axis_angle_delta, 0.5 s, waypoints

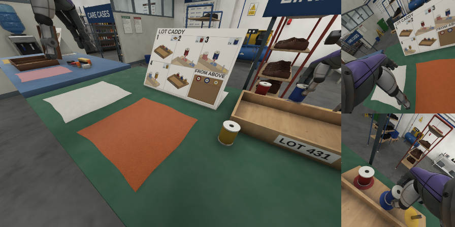R 655 -443 89, 2 3 -100, 92 -40 1, 34, tips 15 21 124, 21 71 126, 4 69 125, -12 63 122. L 522 258 228, 0 0 -100, -100 0 0, 96, tips 15 12 123, 21 -106 124, 4 -106 125, -13 -107 122. Base. Camera 235 7 267, 80 6 -60, 8 -100 0

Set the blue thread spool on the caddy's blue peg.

right position: 0.0 0.0 -1.5; rotation: 0.50 -0.44 0.75 0.1; gripper: 1.9; thumb: 0.2 1.8 -0.5; index: 0.0 -1.4 -0.3; middle: 0.0 -0.5 -0.2; ring: 0.0 0.1 0.0
left position: 0.0 0.0 0.0
base: -0.1 0.0 0.0
